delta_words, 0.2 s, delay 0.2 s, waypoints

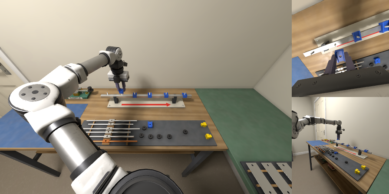R -156 415 537, 1 100 0, 99 -1 -12, 26. Base. Head 0 42. Camera 1368, 0 67 74, 100 0 0

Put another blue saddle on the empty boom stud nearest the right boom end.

R left 10 down 8 away 10 ccw 6 close 9 B499500500 E502500
